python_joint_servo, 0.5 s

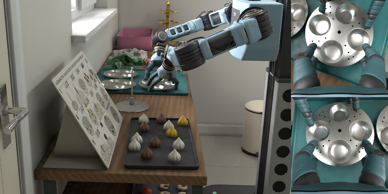R joints 49 69 -68 103 106 -61 21, 436 -218 30, 0 57 -82, 100 0 0, 108, tips 19 -62 131, 19 62 131, -19 64 130, -19 -64 130. L joints 68 21 -95 103 -124 49 -71, 416 -108 29, 20 -54 -82, -94 -34 0, 108, tips 19 62 131, 19 -62 131, -19 -65 130, -19 64 130. Torso joints 652. Base. Camera 407 1781 564, 4 -95 -30, -100 -5 1
right.servo_j([0.860, 1.200, -1.186, 1.796, 1.842, -1.057, 0.370])
right.gripper.move(0.108)
right.move_thumb(0.019, -0.062, 0.131)
right.move_index(0.019, 0.062, 0.131)
right.move_middle(-0.019, 0.064, 0.130)
right.move_ring(-0.019, -0.064, 0.130)
left.servo_j([1.193, 0.368, -1.656, 1.806, -2.167, 0.860, -1.231])
left.gripper.move(0.108)
left.move_thumb(0.019, 0.062, 0.131)
left.move_index(0.019, -0.062, 0.131)
left.move_middle(-0.019, -0.065, 0.130)
left.move_ring(-0.019, 0.064, 0.130)
torso.move(0.652)
base.move(0.000, 0.000, 0.000)

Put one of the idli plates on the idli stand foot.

right.servo_j([0.983, 1.255, -1.086, 1.905, 1.903, -1.218, 0.508])
right.move_index(0.019, 0.062, 0.130)
right.move_middle(-0.019, 0.055, 0.133)
right.move_ring(-0.019, -0.058, 0.132)
left.servo_j([1.337, 0.395, -1.539, 1.918, -1.995, 1.002, -1.225])
left.move_middle(-0.019, -0.053, 0.134)
left.move_ring(-0.019, 0.059, 0.132)
